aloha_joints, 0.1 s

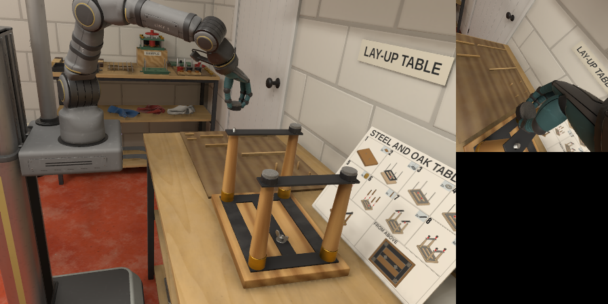R joints 68 22 36 82 22 59 -66, 482 -229 308, 2 1 -100, 94 35 3, 27, tips 11 18 104, 19 59 105, 5 58 105. Torso joints 583. Base. Camera 167 -1115 571, 30 87 -40, 95 -29 9
[1.192, 0.385, 0.623, 1.438, 0.390, 1.036, -1.150, 0.34, 0.011, 0.018, 0.104, 0.019, 0.059, 0.105, 0.005, 0.058, 0.105, 0.583, 0.000, 0.000, 0.000]

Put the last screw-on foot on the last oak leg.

[1.221, 0.488, 0.592, 1.302, 0.364, 1.131, -1.223, 0.15, 0.013, 0.038, 0.099, 0.019, 0.049, 0.103, 0.005, 0.048, 0.102, 0.583, 0.000, 0.000, 0.000]
